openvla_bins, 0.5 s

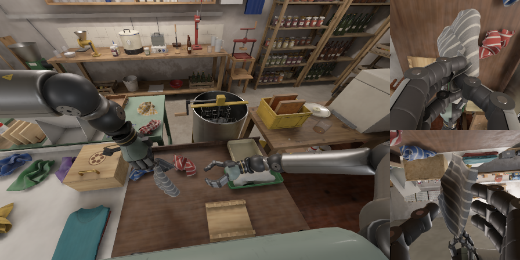R 63 216 622, -95 28 14, 11 72 -68, 40, tips 0 -30 145, 23 28 147, 0 28 146, -23 28 147. L -162 121 478, 20 66 73, -11 -72 68, 0, tips 0 8 145, 23 4 144, 0 -9 150, -23 4 144. Base. Camera 780, 0 -69 -73

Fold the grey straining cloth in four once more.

128 128 128 128 128 128 81 128 128 128 128 128 128 128 128 128 128 128 128 128 128 128 128 128 128 0 128 128 128 128 128 128 128 128 128 128 128 128 128 128 128
